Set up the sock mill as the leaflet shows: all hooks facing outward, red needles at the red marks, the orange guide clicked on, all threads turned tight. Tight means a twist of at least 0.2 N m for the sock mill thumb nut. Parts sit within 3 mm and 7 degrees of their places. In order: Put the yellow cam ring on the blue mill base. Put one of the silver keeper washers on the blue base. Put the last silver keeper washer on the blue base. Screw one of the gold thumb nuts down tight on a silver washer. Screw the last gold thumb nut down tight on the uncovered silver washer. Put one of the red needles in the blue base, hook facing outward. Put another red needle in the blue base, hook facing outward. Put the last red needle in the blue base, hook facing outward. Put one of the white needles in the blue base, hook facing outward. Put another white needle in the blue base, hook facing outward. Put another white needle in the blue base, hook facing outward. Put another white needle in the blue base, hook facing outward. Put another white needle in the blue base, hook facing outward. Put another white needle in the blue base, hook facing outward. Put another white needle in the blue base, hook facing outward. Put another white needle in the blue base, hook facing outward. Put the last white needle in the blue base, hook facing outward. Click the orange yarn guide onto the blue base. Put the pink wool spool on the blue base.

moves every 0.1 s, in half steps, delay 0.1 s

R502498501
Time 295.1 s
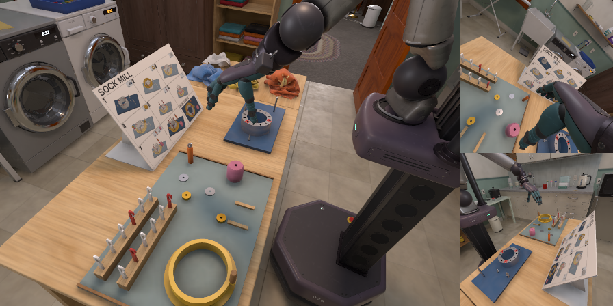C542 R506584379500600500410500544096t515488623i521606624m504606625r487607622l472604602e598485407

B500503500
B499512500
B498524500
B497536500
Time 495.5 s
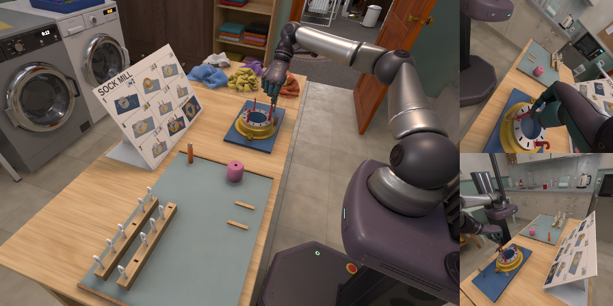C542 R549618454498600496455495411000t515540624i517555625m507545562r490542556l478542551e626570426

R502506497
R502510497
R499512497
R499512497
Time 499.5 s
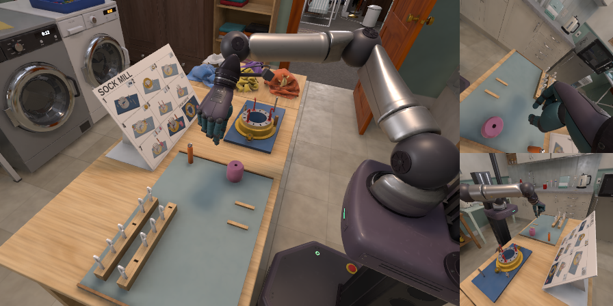C542 R496610378500600498462498407005t515532625i515561626m506544574r490540566l479539560e586556423

R409516360502496501500e373500452
R409520360502496501500e374504443
R408524362502496501500e372508432
R409530363502496501500e375516424
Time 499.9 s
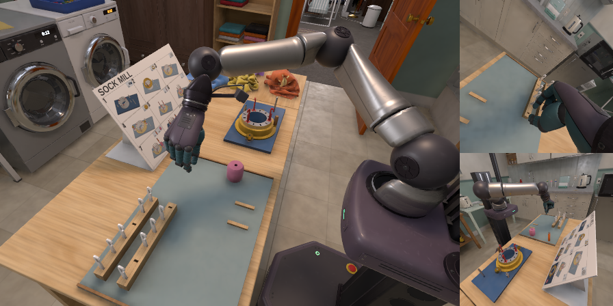C542 R479613354501600499465500406005t515532625i515561626m506544574r490540566l479539560e564556413

R412536367501496503500
R418544376
R428552393501498503500
R450558425
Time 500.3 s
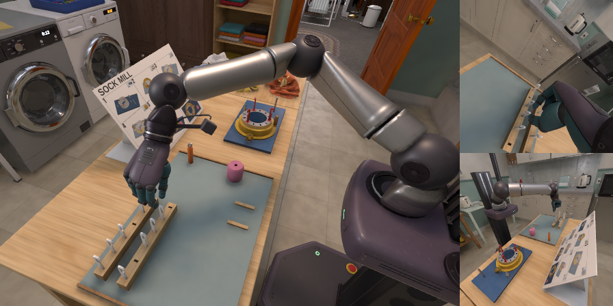C542 R464619331500600500467500406005t515532625i515561626m506544574r490540566l479539560e544560399

R471560458
R490556486
R498548499e490534500
R502530501
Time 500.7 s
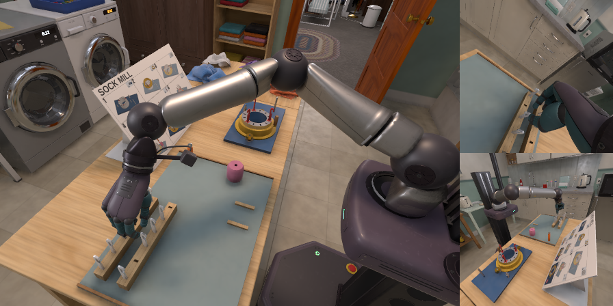C542 R458629324500600500467500405005t515532625i515561626m506544574r490540566l479539560e539565395

hold
R502502501
hold
hold
hold
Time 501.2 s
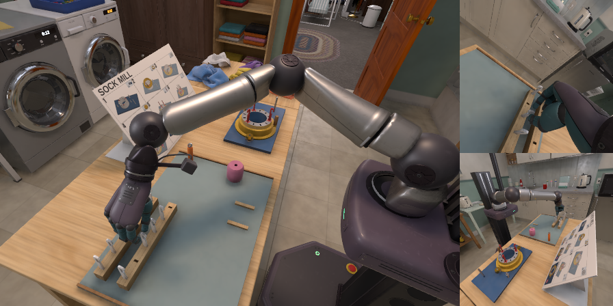C542 R458632324500600500467500405005t515532625i515561626m506544574r490540566l479539560e539567396

hold
R503498502
hold
hold
R503498502
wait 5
Rt500506500i501494500
R502500501
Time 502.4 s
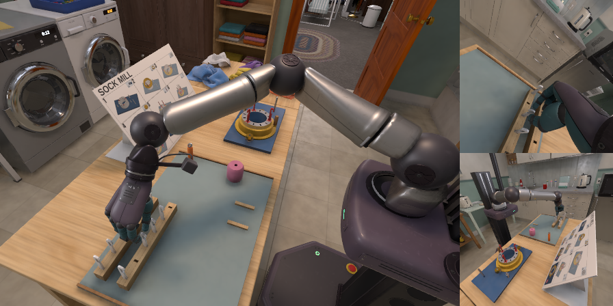C542 R458632324500600500467500405004t515533625i515560626m506544574r490540566l479539560e539567396

Rt500506500i501494500
Rt500506500i500494500
Rt500505500
Rt501504498i501496498
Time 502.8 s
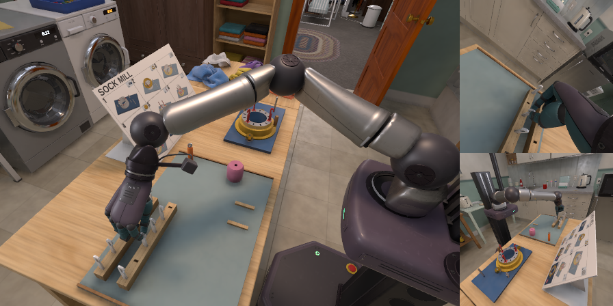C542 R458633324500600500467500405000t515539625i516555626m506544574r490540566l479539560e539567396

R503486499t501507497i501492497m500500497r500500498l500500498
R503466499t501509496i502490496r500500497
R503436502t501510497m500500497l501500497
R505408506500502500500t501510497m500500497r500500497
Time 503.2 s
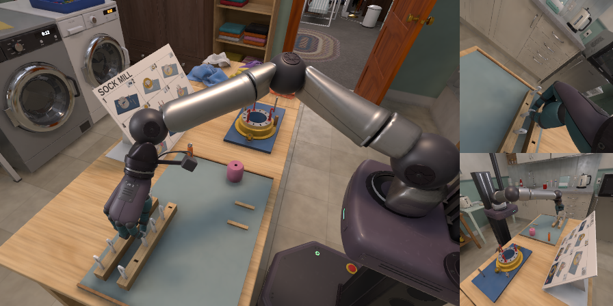C542 R458628324500600500467500405000t515539624i517554626m507544572r490540563l479539558e540564396

R509384518500510500500m500500497r500500497l501501497
R516364533500522500500m500500497e546422514
R527358552500536500500m500500497r499500497l500500498e568410525
R536364568500548500500m500500497l500500498
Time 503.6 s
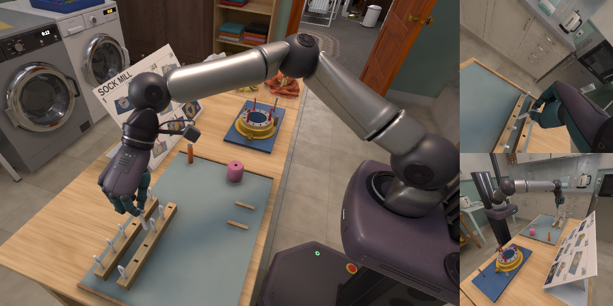C542 R460606329499600500457500410000t515540624i517554626m507544568r490540560l479540555e547551398

R542380584498560499500m500500497r500501497l500500498
R546396592497568501500
R549410599497574501500m500500497r500501498l500501498
R551420603499578502500e632394488
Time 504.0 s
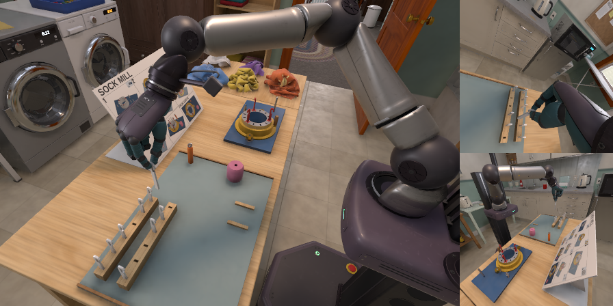C542 R468587344499600499426499433000t515540624i517554626m507544565r490541557l479540552e568532401

R552430608500580500500e630400470
R554438612500580500500m500501499r500501499l500501499
R555446615500580500500
R556452616499580502500
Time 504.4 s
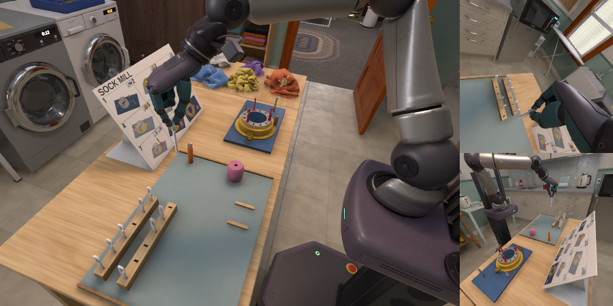C542 R477576363498600499403498475000t515540624i517554626m507545563r490542556l478541551e590515393

R557458619501580503500
R559464620502580501500e573440404
R559470623502580501500
R559476623500580500500
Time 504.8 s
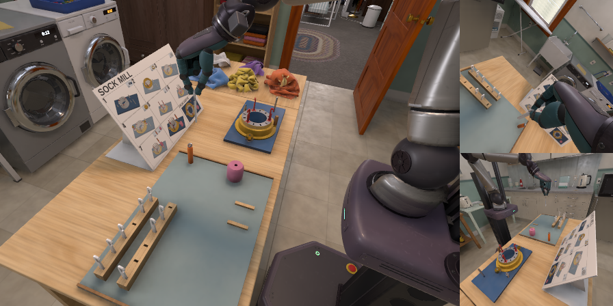C542 R487569384497600501403497523000t515540624i517554626m507545563r490542556l478541551e603504377

R561480624500580500500
R561486624502580501500
R560492625502580501500
R560500625503580499500e486496481
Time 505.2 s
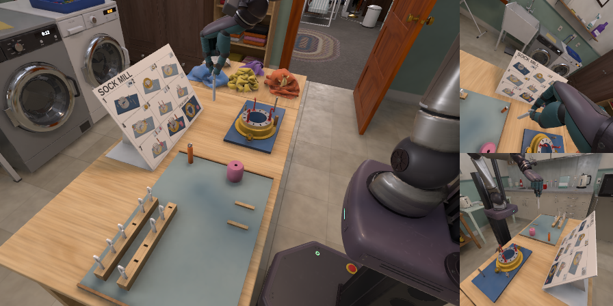C542 R497567405497600502425497566000t515540624i517554626m507545563r490542556l478541551e605499364

R560506625503580499500e483504508
R560516625503580499500e476508527
R558524624503580499500e470514540
R556534620503580499500e463518554
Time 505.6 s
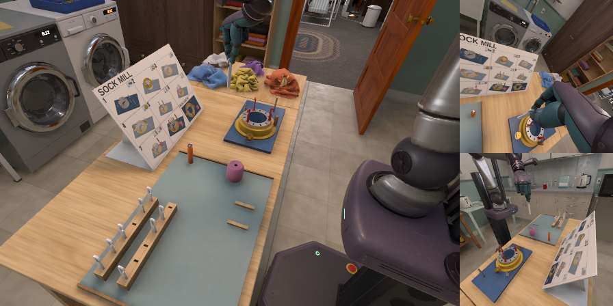C542 R508569427498600503464496593000t515540624i517554626m507545563r490542556l478541551e601500366

R555544618503580499500t502509497r499501500e456526564
R553556614503578499500e450532570
R551574610504574498500e445542576
R548592603502568497500
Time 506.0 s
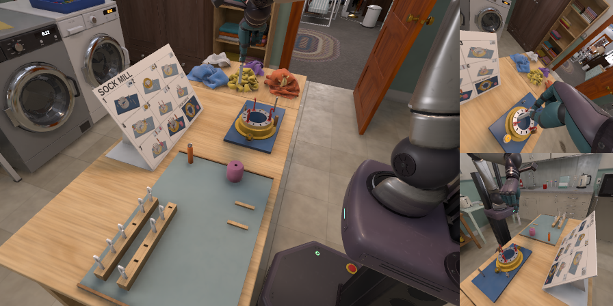C542 R517578447500600505510495599000t515540624i517554626m507545563r490543556l478541551e594505378

R543612590501558498500
R535628573503546499500
R525632551503532499500e456554564
R515622527e464548553
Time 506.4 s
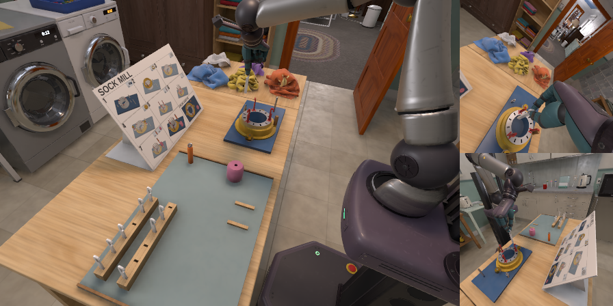C542 R524599461502600505539494592000t515540624i517554626m507545563r490543556l478541551e585514391

R508600513500508500500e473538540
R503578502e479530527
R501552498
R501528498
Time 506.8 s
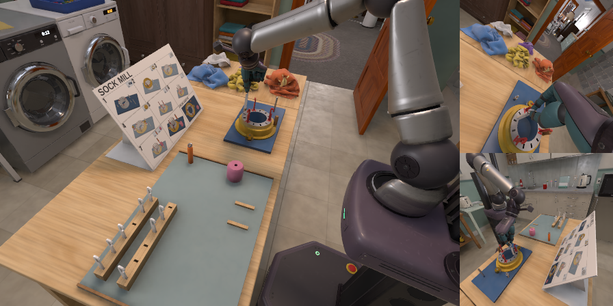C542 R525614463502600505542494590000t515540624i517554626m507545563r490543556l478541551e581520396

R501510498
hold
hold
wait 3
R501498496
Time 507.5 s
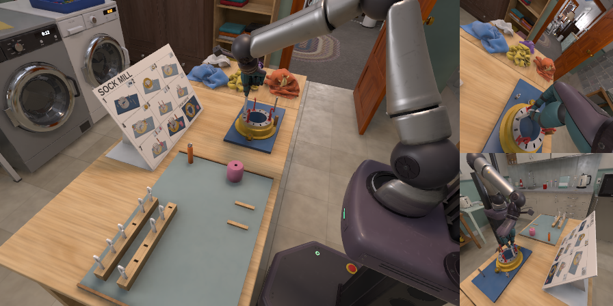C542 R525615463502600505542494590000t515540624i517554626m507545563r490543556l478541551e581520397

hold
hold
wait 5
R503504499501504498500
R503508499501508498500
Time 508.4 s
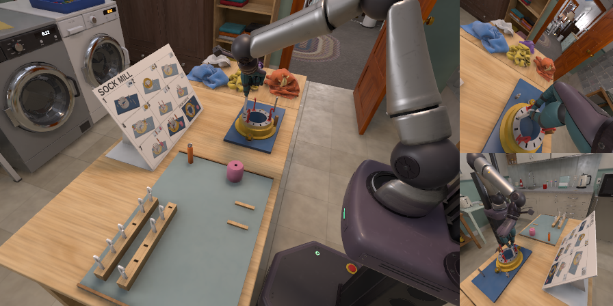C542 R524615462502600505542494590000t515540624i517554626m507545563r490543556l478541551e581520397

R503510499501508498500
hold
R503504499
Rt503509497
